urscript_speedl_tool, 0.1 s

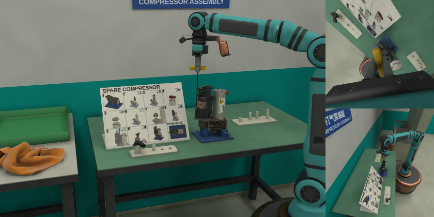R 168 344 1597, 0 100 0, 24 0 97, 17. Camera 1444, 0 32 95, 100 0 0

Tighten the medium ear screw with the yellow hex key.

speedl(in_tool([0.000, 0.000, 0.000, 0.01, -0.01, -2.05]), a=5)
rq_move(255)
